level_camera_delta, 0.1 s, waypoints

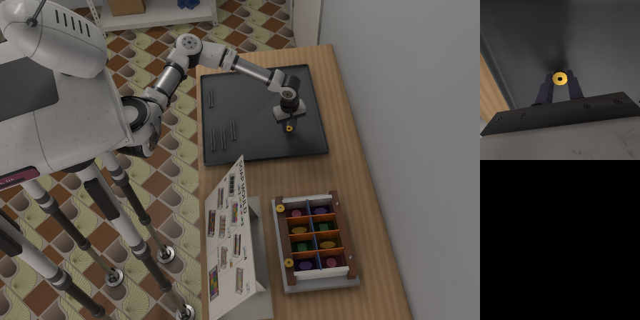R 98 1301 1035, 1 100 0, -95 1 -30, 26. Base. Camera 1336, -6 82 57, 100 7 0

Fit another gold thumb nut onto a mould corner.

R509446476500500500493 B500500500
